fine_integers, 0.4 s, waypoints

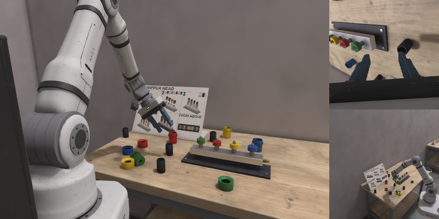R 544 -183 144, -6 -56 -82, 29 78 -55, 54. Camera -354 -274 432, 97 10 -23, 10 -100 -2
54419,-18294,14420,4658,29306,-9226,5404

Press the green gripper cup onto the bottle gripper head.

54754,-14405,12844,13164,25929,-9027,5404
